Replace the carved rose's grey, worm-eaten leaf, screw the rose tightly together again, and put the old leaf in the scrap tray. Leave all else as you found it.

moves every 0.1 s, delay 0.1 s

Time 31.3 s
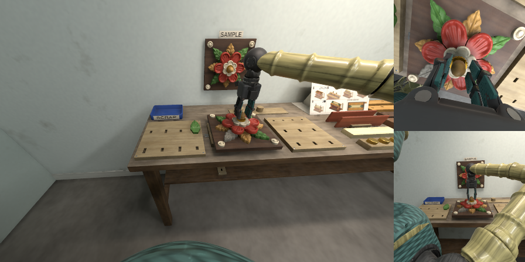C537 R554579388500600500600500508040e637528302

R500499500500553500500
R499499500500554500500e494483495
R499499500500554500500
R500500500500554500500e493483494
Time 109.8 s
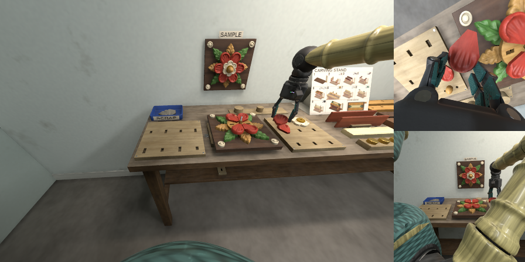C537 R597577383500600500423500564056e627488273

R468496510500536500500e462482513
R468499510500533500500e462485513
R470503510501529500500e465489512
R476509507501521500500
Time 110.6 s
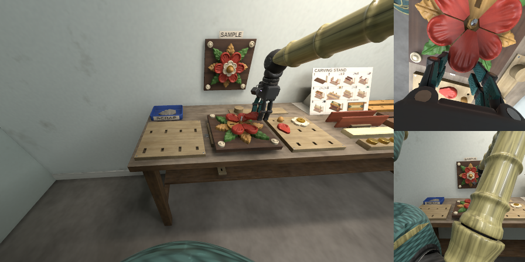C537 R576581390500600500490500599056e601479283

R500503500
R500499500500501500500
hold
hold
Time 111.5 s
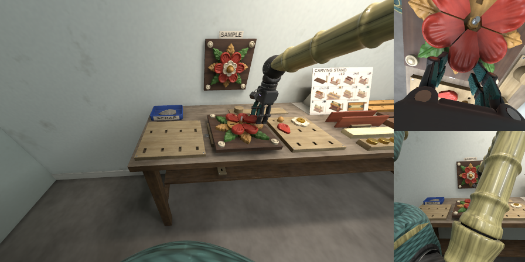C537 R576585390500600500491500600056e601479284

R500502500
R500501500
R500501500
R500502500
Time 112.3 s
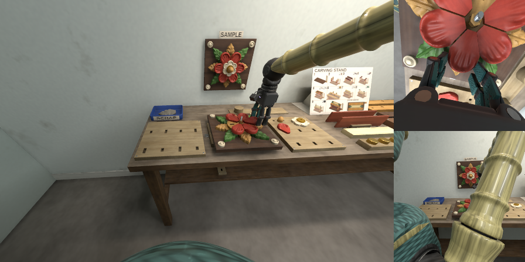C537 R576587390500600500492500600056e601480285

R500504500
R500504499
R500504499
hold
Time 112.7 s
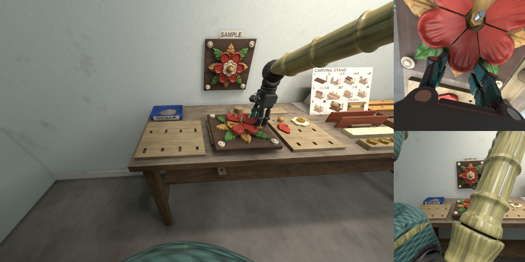C537 R576589390500600500492500600056e601480285

hold
R500500500500500500510
hold
hold
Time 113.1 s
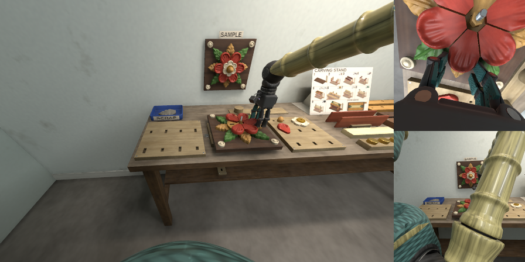C537 R576590390500600500492500600060e601480285

hold
hold
R499493500
R500484500
R502477501500498500500
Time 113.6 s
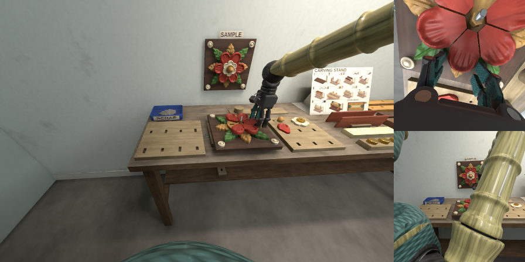C537 R576589390500600500492500600067e601480285

R505476502500496500500
R512481504500490499500e513502495
R519488506500483499500
R528496508499473500500
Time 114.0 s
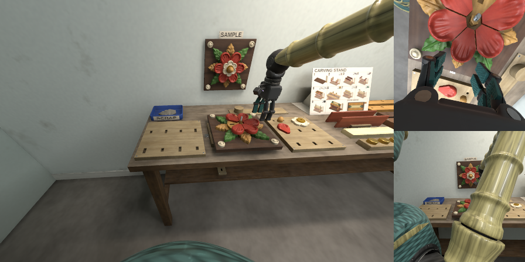C537 R578580390500600500487500599067e603479282

R534501511499463500500
R536505512500457500500e541530504
R537507511500453500500e541532504
R538507511500452500500e536531504
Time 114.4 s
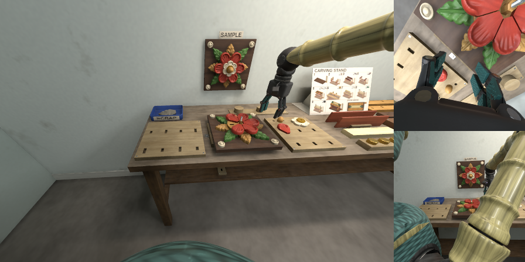C537 R592579395500600500437500577067e618488284

R537507512500453500500e532531505
R534509511500458500500e526529505
R531512509500466500500e520525505
R524516507500475499500e515520505
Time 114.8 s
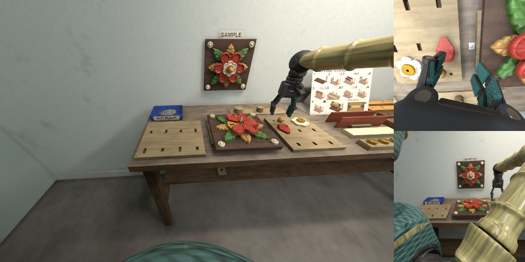C537 R608582401500600500402500519067e632502286

R517519505500484499500
R510521503500491499500
R504521501500496500500
R500514500
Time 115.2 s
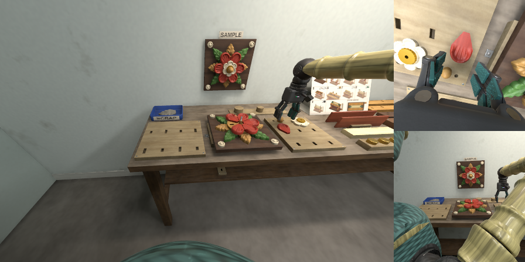C537 R616589403500600500400500493067e637509288

hold
R500500500
hold
R499500500500500500503
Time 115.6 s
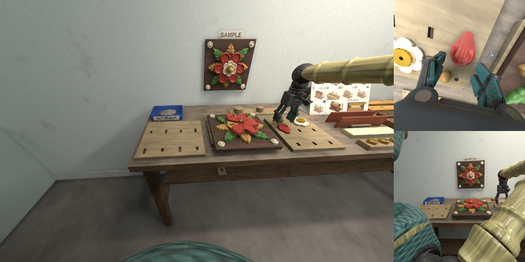C537 R617594403500600500400500491067e638511289

R499507500
R500515500
R500519500e504508502
R500517500e504507502
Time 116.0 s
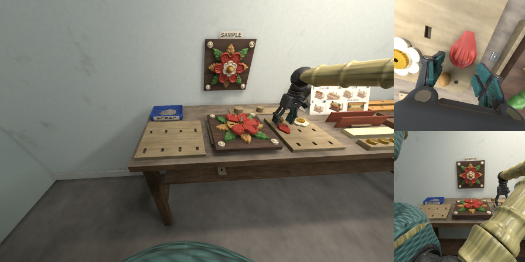C537 R617599403500600500400500491070e638512289

R500510499e502504501
Re501501500
R499500500
hold
R500500500501500499472
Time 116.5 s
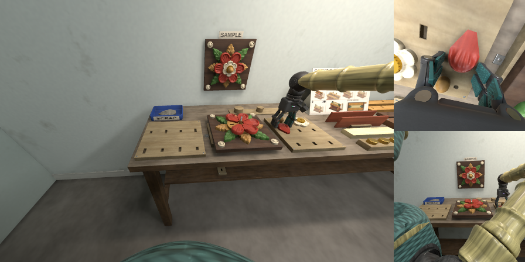C537 R617602403500600500400500491070e639514290

hold
R499499500500500500500
R499500500
hold
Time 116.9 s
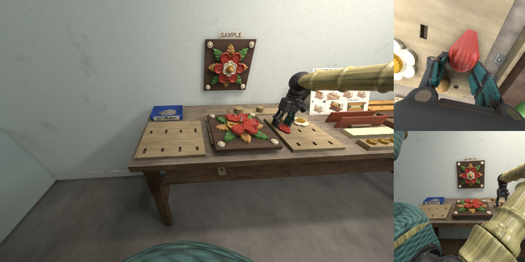C537 R617602403501600500400501491056e639513290

R500495500
R499488500
R499477500
R499467500e497491494
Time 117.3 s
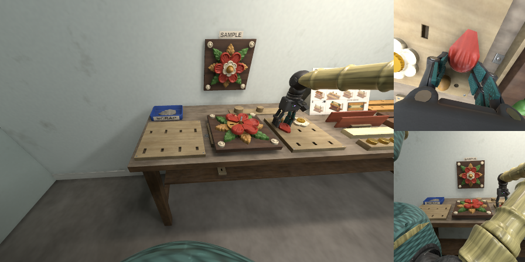C537 R617600403500600500400500491056e638512289

R496463499e496490494
R491465498500498500500e494488495
R480470497499493500500e493488496
R468476495499487500500
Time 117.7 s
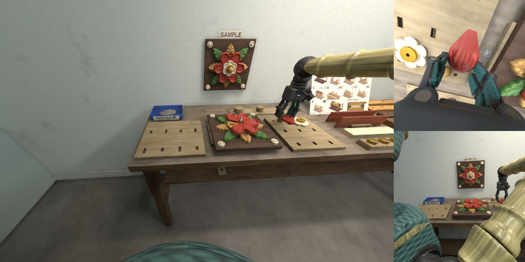C537 R615586403500600501401500489056e636507287

R457483493500481500500
R449486491500475500500e492492500
R446488490500471500500e492495503
R445489490499469501500e491496505
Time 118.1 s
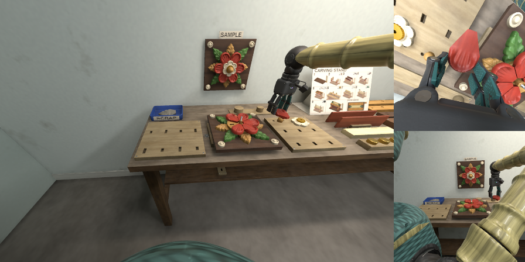C537 R601578400501600501405501468056e633503286

R444489490499467501500e490497507
R444489490499466501500e490498509
R444489490500466500500e489499510
R445489490500466500500e487499512
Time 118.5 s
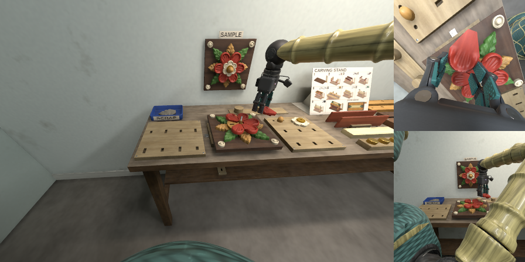C537 R574573394501600500436501423056e628501289

R445489490499467501500e485499513
R445488491499470501500e483499514
R447491491500473501500e482499514
R450495491500477500500e482499514
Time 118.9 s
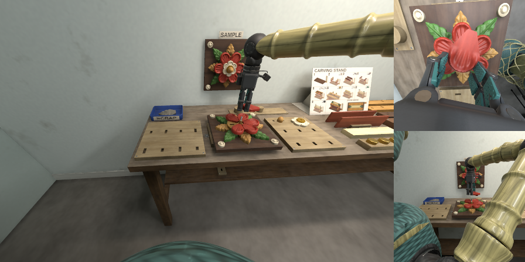C537 R550568390501600500481500402056e621500294

R461504492500483500500
R473515495500490501500
R485527497500495501500
R495536499e502513510
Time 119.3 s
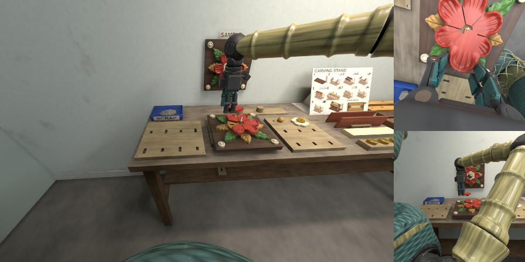C537 R534569386501600501506500400056e615501300

R499535500e505514509
R500528500
R500515500
R499506499
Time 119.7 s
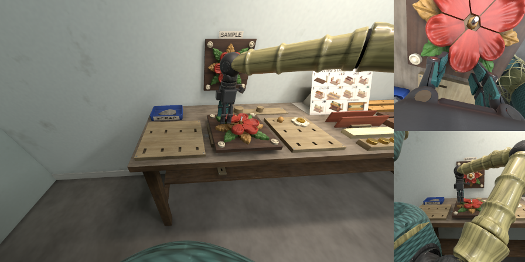C537 R531584386500600500509500400056e616506303

hold
R500499500
hold
R500501500
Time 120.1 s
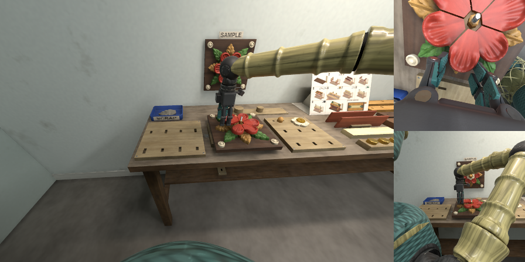C537 R531585386500600501509500400056e616506304

R499504500
R499505500
R499504500
R499502500
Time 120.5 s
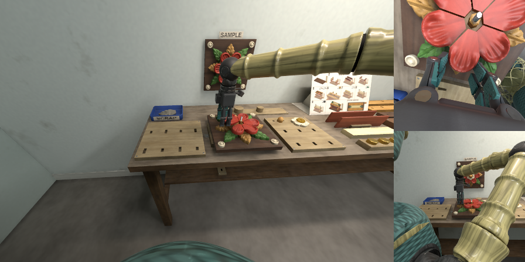C537 R531587386501600500509500400056e616506304

R500501500
R500501500
R500501500
R499501500
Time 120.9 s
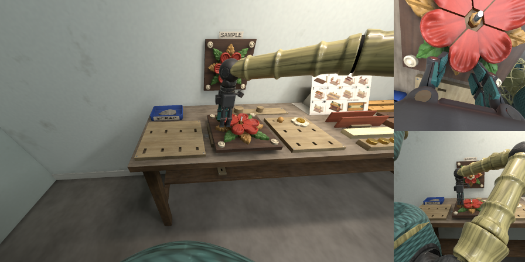C537 R531588386500600500509500400056e616507304

R499501500
R500502500
R500503500
R500504500
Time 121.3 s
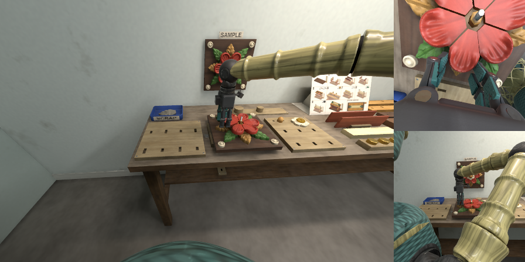C537 R531588386501600500509500400056e616507304

R500505500500499500500
R500504500
hold
hold
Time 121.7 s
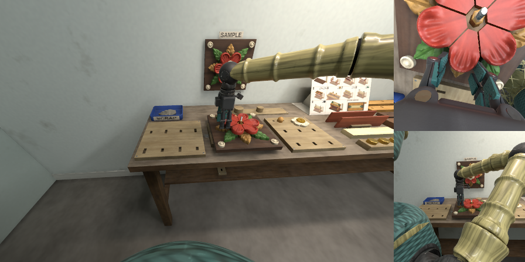C537 R531590386500600501509500400056e616507305

R499501500500500500510
hold
hold
hold
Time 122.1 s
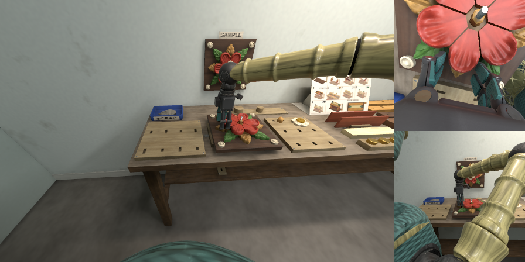C537 R531591386501600501509501400066e615507305

R500494500
R500486500
R501475500
R503466500e500492492
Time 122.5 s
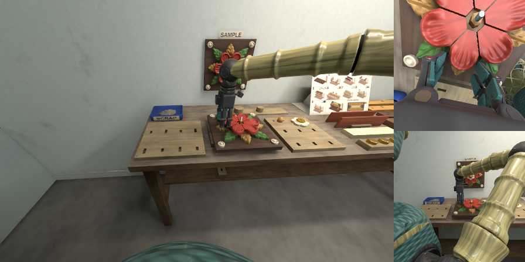C537 R531587386500600501510500400067e615506304

R510467502
R522476505499498500500
R536487507499496500500
R549498509500495500500e527511489
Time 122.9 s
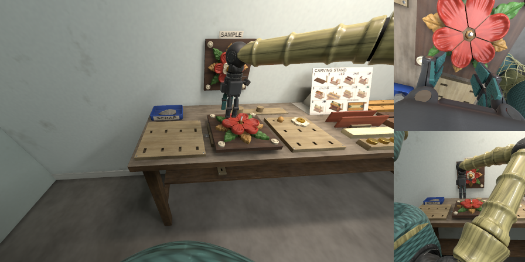C537 R538574388500600500512500401067e617503300

R557504511500494500500e531516489
R560506512500493500500e530517489
R560506512500492499500e527517489
R560506512500492499500e525517490
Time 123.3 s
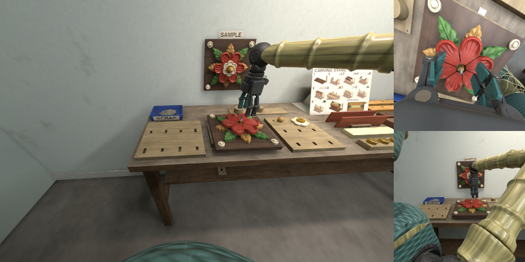C537 R562575393500600500521500402067e630509295

R561507512500491499500e523517490
R561507512500491499500e521517491
R560506512500491500500e519516492
R560506512500491499500e517516493
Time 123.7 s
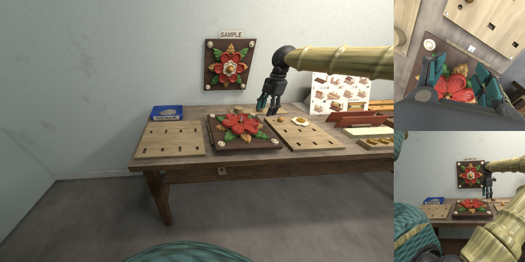C537 R586578398500600500533500406067e640517291

R561507511500491499500e514515495
R560507512500491499500e512515496
R560506512500491499500e510515499
R559506512500492499500e508515501
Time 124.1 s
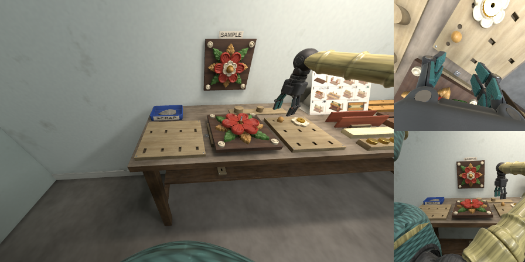C537 R615581404500600500547500412067e647524289

R558506511500493499500e506515502
R556508510500494499500e504514504
R548513509500495499500e503514505
R535520508501496499500e504515505
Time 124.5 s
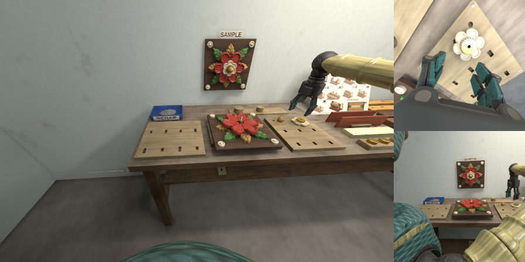C537 R638583409500600500555500417067e650531290

R521523506
R509522503
R501515501
R498507500
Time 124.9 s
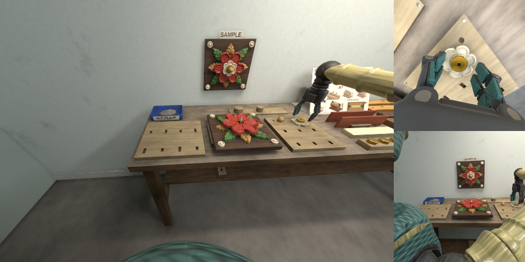C537 R649593412500600500558500419067e651536292

R498501500500500500500
hold
hold
R499500500500500500529
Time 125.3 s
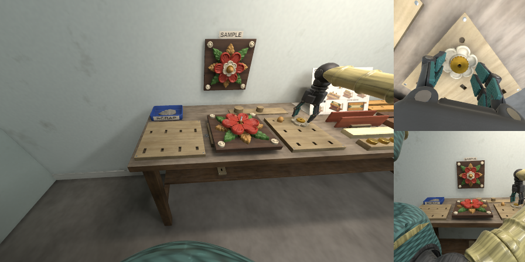C537 R648594412500600500558500419067e651537292

hold
hold
hold
R499504500
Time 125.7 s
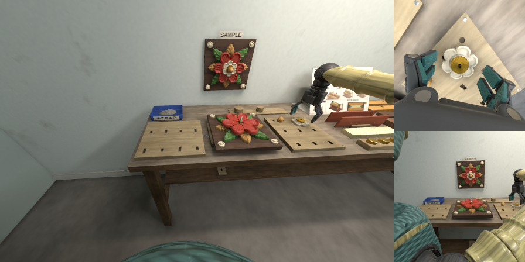C537 R648595412500600500558500419096e651537292

R499513500500499500500
R499518500
R499516500
R499510500
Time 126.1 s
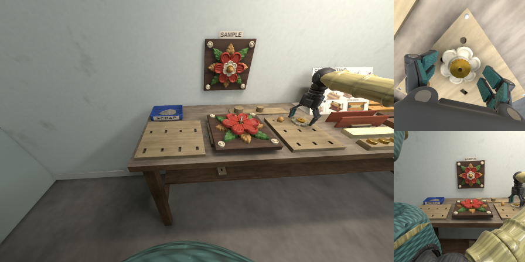C537 R648600412500600500559500419096e652539292

hold
R500501500
hold
hold
R499499500500500499472
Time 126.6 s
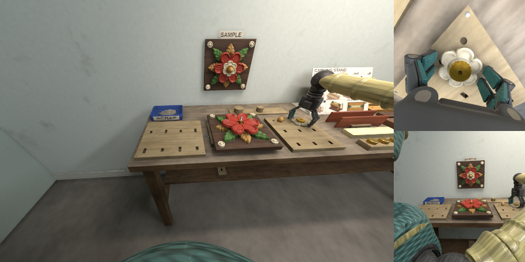C537 R648602412500600500559500419096e652540292

hold
hold
hold
R500496500e501502500
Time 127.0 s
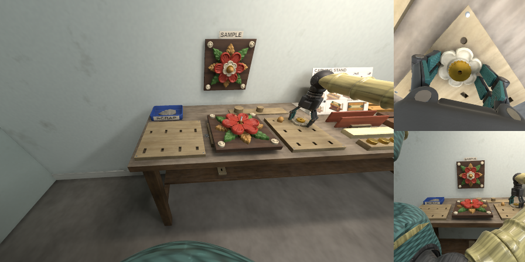C537 R648602412501600500559500419085e652539292

R500489500
R499480499
R496471499
R489469498
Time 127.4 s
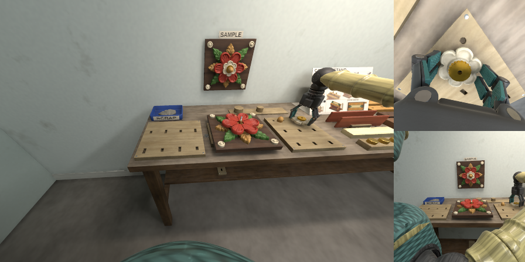C537 R648598412500600500559500419085e652538292

R478473495e497488497
R466480493e498489495
R456485491e498487495
R448489489e497487496
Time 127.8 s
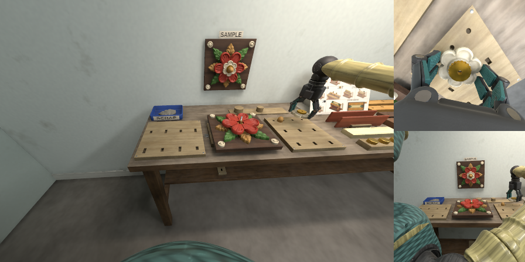C537 R639587410501600500559500419085e650532290

R444491487e496487497
R443492487e494488499
R443491488
R442491488
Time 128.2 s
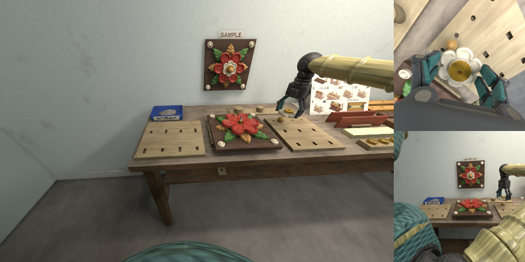C537 R619584405501600500559499419085e649527288

R442492487e489488504
R443492487500501501500e489489505
R443492487e487488507
R443491487e484487508
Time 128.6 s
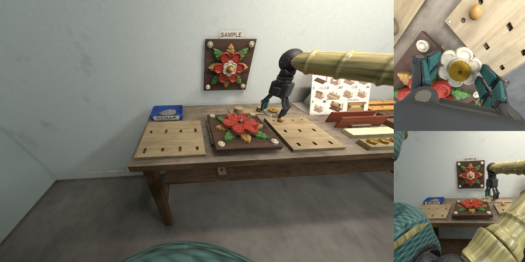C537 R595580398502600500559499419085e644520290

R442492487e482487509
R444493488e481487510
R447494488e481488510
R456498490
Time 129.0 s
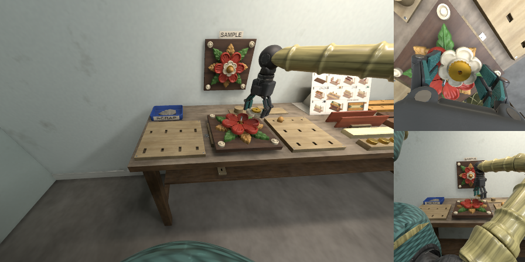C537 R568577391501600500558499419085e636514293

R470503493
R483505497
hold
R499501500500500501500
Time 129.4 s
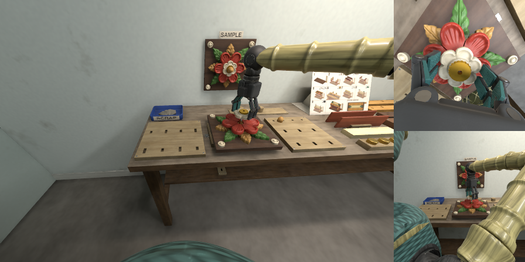C537 R554577388501600500558499419085e630511297

hold
hold
R499501499
R499503499
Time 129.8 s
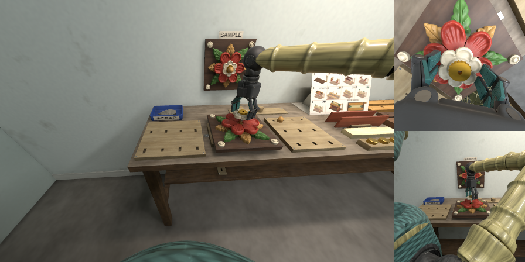C537 R554578388500600500558500419085e631512297

R499504499
R499505500
R500505500
R500505500
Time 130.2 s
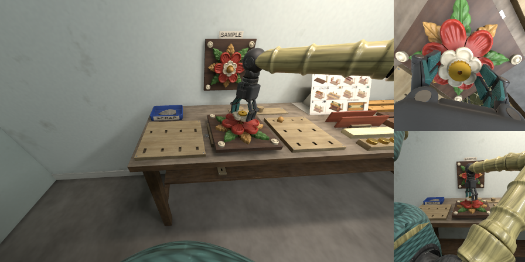C537 R553579388500600500558500419085e631512297

R500505499
R500505499
R500505500
R500504500
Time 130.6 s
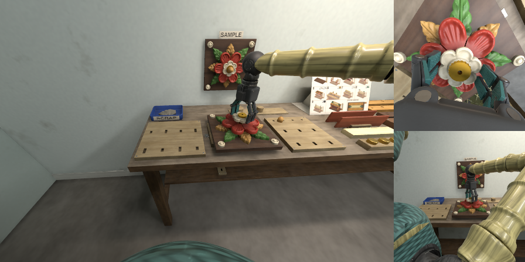C537 R553582388500600500558500419085e631513297

R499503500
R499502500
R500502500
R500503500
